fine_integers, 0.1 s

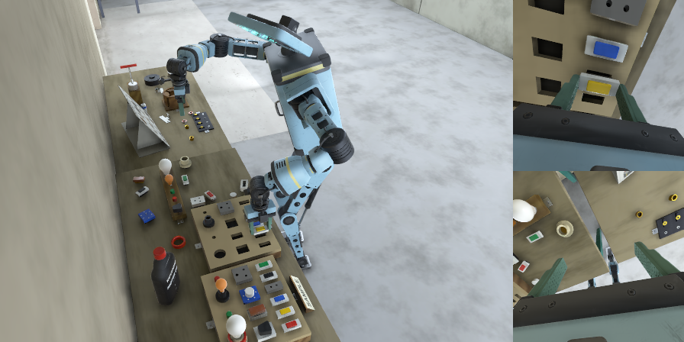R 559 -78 267, 1 0 -100, 0 -100 0, 110. L 260 599 90, 0 0 -100, -97 -23 0, 59. Base. Camera 368 1680 1258, -7 -77 -63, -99 11 -2
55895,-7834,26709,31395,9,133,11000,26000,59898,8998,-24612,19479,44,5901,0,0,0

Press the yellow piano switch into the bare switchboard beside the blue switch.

55848,-7835,26726,31396,8,137,11000,26042,59865,9003,-24611,19468,45,4903,-2,-1,0
